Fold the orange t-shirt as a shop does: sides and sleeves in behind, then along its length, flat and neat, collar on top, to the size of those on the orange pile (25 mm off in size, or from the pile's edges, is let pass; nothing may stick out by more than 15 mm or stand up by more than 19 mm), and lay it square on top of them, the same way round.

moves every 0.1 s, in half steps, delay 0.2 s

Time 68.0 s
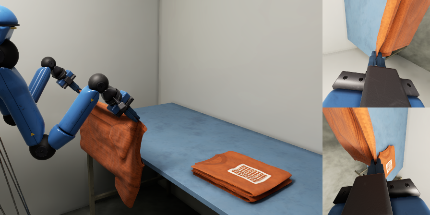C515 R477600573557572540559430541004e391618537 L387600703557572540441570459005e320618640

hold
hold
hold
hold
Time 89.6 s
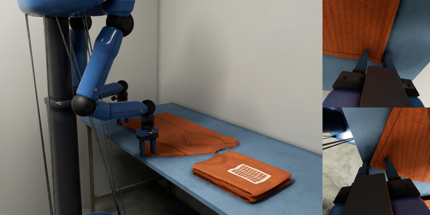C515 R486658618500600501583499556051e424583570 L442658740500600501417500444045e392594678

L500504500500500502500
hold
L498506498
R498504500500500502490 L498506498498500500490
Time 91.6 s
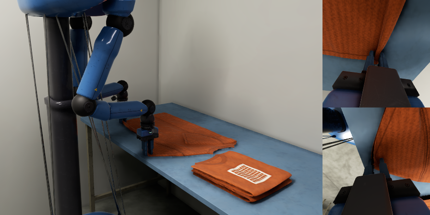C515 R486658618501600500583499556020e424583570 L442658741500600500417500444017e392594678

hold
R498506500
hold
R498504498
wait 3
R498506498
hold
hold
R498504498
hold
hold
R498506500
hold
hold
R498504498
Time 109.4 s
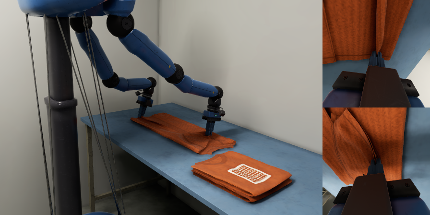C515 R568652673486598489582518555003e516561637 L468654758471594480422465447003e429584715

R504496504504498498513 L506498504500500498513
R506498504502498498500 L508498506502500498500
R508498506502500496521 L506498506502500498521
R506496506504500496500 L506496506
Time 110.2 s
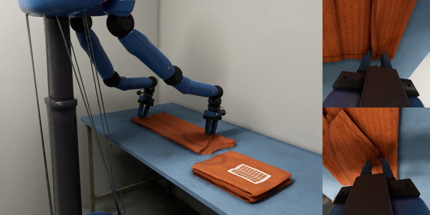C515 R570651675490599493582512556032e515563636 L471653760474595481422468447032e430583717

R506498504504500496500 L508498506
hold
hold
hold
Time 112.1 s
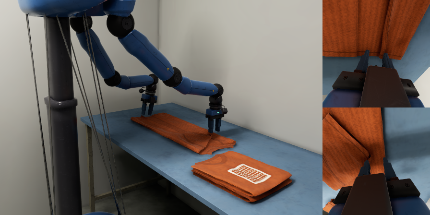C515 R577648679502600502582497556040e512568634 L479649766486599491419483445040e429584715

R496462498 L500464502507500490500
R498460498 L500462504506500492500
R498462498500500500503 L500464504506500494503
R498466498 L498468502504500494500
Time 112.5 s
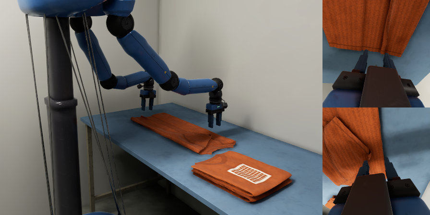C515 R576639679503600502582497557046e510570632 L479641766495600497418494444046e425586712

R496472498 L498472500504500496500
R498478498 L498478500502500496500
R498484500 L500486500
R500492500 L500494502
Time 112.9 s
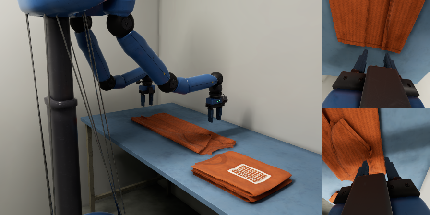C515 R576632679503600502582496556049e509571632 L479634767499600500417500444049e423587711

L500498502502500500500
hold
hold
R496502498 L498500496
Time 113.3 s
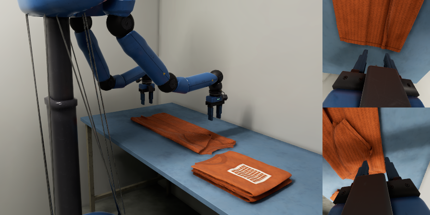C515 R576631679503600502582496557049e509571632 L479633767500600501417501444049e423587711

R494504496500500500495 L494504492500500500495
R490508493 L490508491
R488510491498500502489 L487508489500500500489
R486512491 L485512485
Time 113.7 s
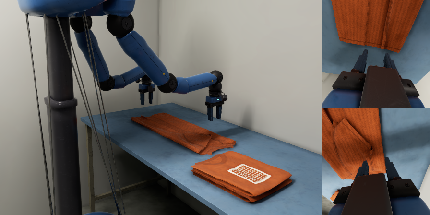C515 R575631678503600502582496557049e507573631 L478634766500600501417501444049e422588710

R486514491498500500494 L483514483498498500483
R483518489 L481514483
R483518489500500502493 L481516483500500500483
R483518489 L483518483
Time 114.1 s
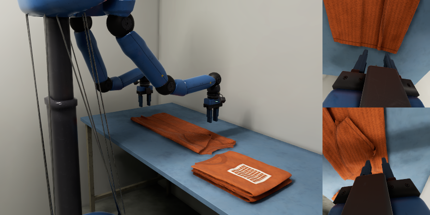C515 R572635676502600501582498557032e505575629 L475636763500600500418500443036e418590706

R485518489498500502492 L483518483500500500492
R486522491 L485518485
R488524493498500500495 L485522487500500500495
R490526493 L489524489
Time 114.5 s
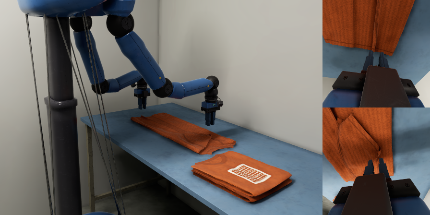C515 R568639674501600500582499557017e502577627 L471641759500600500418500443018e414592702

R492526494500500502500 L492526492
R494528496 L496526494
R498528498 L496526496
R498528498 L496528496
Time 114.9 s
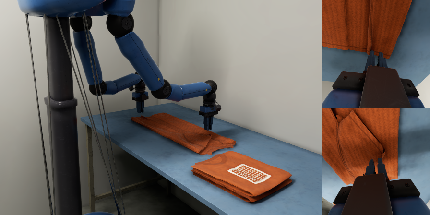C515 R566645672500600500582500557012e501578627 L469646757500600500418500443013e412592700

R498528498 L498528498
R498524498 L498524498
R498520498 L498520498
R500516500 L500514498
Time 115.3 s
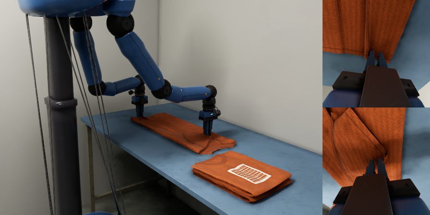C515 R566652672499600500582501557012e502578627 L468652756500600500418500443013e412593700

R500510500 L500510500
R500504500
hold
hold
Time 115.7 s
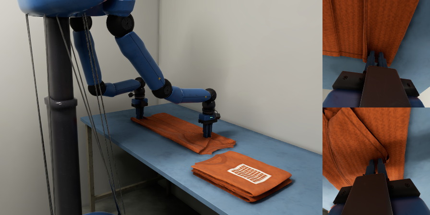C515 R566655672500600500582500557012e502578627 L468656756500600500418500443013e412593699

hold
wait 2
R500502500 L500502500
R500504500 L500504500
L500504500
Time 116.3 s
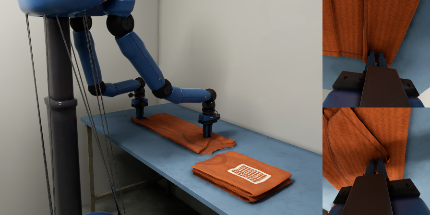C515 R566655672500600500582501557012e502578627 L468656756500600500418500443013e412593699

R500502500
R500504500 L498502498
R500504500500500500507 L500502500500500500509
R502502502 L504502504
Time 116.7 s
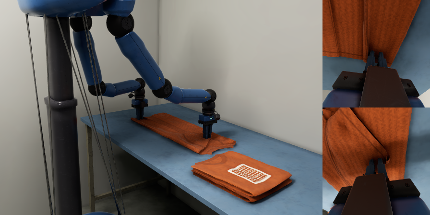C515 R566656672500600500582500557012e503577627 L468656756500600500418500443013e412593699

R506502504500500500514 L508500506500500500517
R506502506 L508502506
R506502504500500500507 L508502506500500500513
R506502504 L508502506
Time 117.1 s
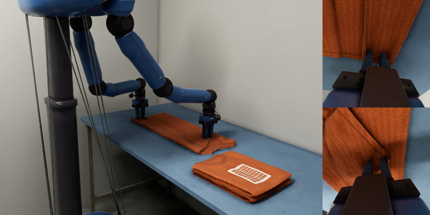C515 R567656673500600500582501557026e504576628 L469657757500600500418500443030e413592701

R506502504500500500507 L508504506500500500509
R506502506 L508502506
R506502506500500500507 L508502506500500500509
R508502506 L508504506
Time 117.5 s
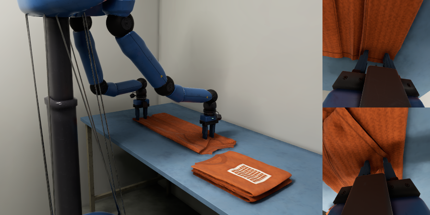C515 R568656674500600500582501557040e506574630 L471657758500600500418500443046e415592702

R508504504500500500506 L508502506500500500509
R508502504 L510502505
R504502504
L504502502
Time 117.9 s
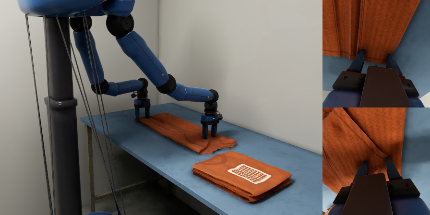C515 R569656674500600500582500557052e508572631 L473657759500600500418500443063e416591704

hold
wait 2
L500504500
hold
L498502498
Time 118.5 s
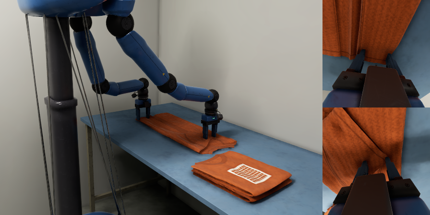C515 R570656675500600500582500557052e508572631 L473657760500600500418500443063e417591704

L492504494
L490504493
L488504493
L488504491
L488504491
